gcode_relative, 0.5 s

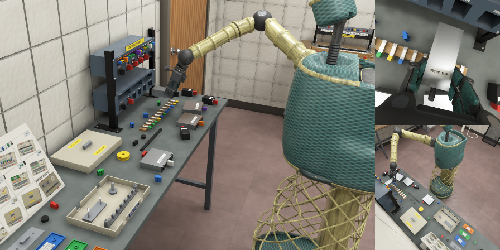R 869 -243 1003, 37 1 -93, 3 -100 0, 54. Base. Camera 83 1638 1851, 30 -83 -46, -93 -35 4

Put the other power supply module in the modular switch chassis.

G91 G1 X39.4 Y-77.4 Z-0.3 A0.1 B0.3 C-0.8 S33.4
